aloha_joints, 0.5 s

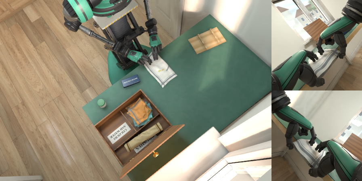R joints -32 10 -24 111 4 -3 -10, 329 -14 800, 53 26 -81, 71 38 59, 67, tips 15 5 124, 24 88 126, 6 88 125, -10 40 66, -21 39 60. L joints -33 19 -21 114 -34 -1 36, 326 67 799, 53 -25 -81, -72 37 -59, 68, tips 15 -5 124, 24 -88 126, 7 -88 125, -10 -40 66, -22 -39 59. Torso joints 336. Base. Camera 960 -348 2203, -34 11 -93, 58 81 -12
[-0.583, 0.334, -0.363, 1.985, -0.597, -0.020, 0.627, 0.70, 0.015, -0.005, 0.124, 0.024, -0.088, 0.126, 0.007, -0.088, 0.125, -0.010, -0.040, 0.066, -0.022, -0.039, 0.059, -0.553, 0.179, -0.419, 1.935, 0.067, -0.044, -0.179, 0.70, 0.015, 0.005, 0.124, 0.024, 0.088, 0.126, 0.006, 0.088, 0.125, -0.010, 0.040, 0.066, -0.021, 0.039, 0.060, 0.336, 0.000, 0.000, 0.000]

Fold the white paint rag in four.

[-0.581, 0.363, -0.381, 2.015, -0.587, -0.070, 0.633, 0.33, 0.016, -0.030, 0.122, 0.023, -0.075, 0.125, 0.007, -0.074, 0.123, -0.010, -0.040, 0.063, -0.021, -0.040, 0.056, -0.555, 0.186, -0.422, 1.960, 0.071, -0.086, -0.175, 0.58, 0.015, 0.017, 0.124, 0.024, 0.082, 0.126, 0.006, 0.081, 0.125, -0.010, 0.040, 0.064, -0.021, 0.039, 0.058, 0.336, 0.000, 0.000, 0.000]
